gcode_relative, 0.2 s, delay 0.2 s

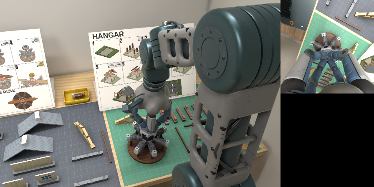R 474 -146 124, -1 -1 -100, 90 -43 0, 12, tips 0 -16 157, 16 0 157, 0 16 157, -15 0 157. Base. Camera 73 100 688, 65 -33 -68, -42 -91 5

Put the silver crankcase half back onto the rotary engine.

G91 G1 X-0.6 Y-1.0 Z0.0 A0.0 B0.0 C0.0 S0.0
